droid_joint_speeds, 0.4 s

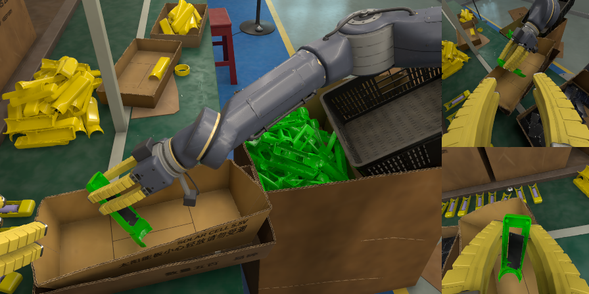R joints 73 -5 -99 69 36 -43 92, 706 290 930, 61 58 -54, 56 -80 -22, 40. L joints 47 51 -18 67 150 -121 -33, 630 446 1063, 15 -83 -53, -99 -16 -2, 61. Camera 248 485 1453, 49 -56 -67, -76 -65 0

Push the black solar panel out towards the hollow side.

[-0.11, 0.01, 0.10, -0.04, -0.38, 0.12, 0.04, 0.73, 0.00, 0.00, 0.00, 0.00, 0.00, 0.00, 0.00, 0.46]
